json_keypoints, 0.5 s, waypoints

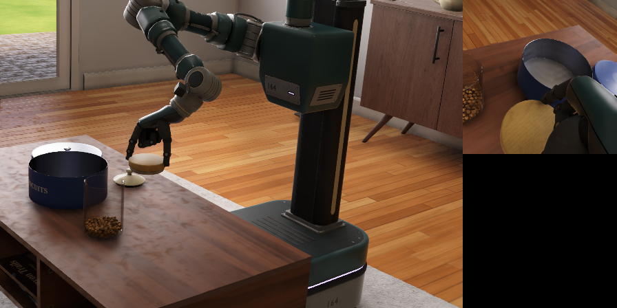R 528 8 562, 27 18 -95, 54 -84 -1, 56, tips 15 -1 125, 16 95 127, 6 45 63, -10 42 56, -21 42 51. Camera 1534 1458 1182, -62 -71 -32, -77 64 7
{"arm": {"points": [495.9, -13.1, 675.8, 507.3, 40.4, 562.4, 548.4, -23.9, 561.9], "thumb": [14.9, -1.2, 125.1], "index": [16.1, 95.2, 126.5], "middle": [6.0, 45.2, 62.8], "ring": [-10.1, 41.9, 56.3], "little": [-21.5, 41.8, 51.1]}}

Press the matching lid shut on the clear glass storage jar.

{"arm": {"points": [600.9, 21.8, 713.0, 616.8, 69.0, 599.6, 649.7, 17.5, 599.3], "thumb": [17.4, 45.9, 119.3], "index": [18.5, 47.9, 121.4], "middle": [6.0, 45.1, 62.9], "ring": [-10.5, 41.7, 56.7], "little": [-21.1, 41.6, 51.6]}}
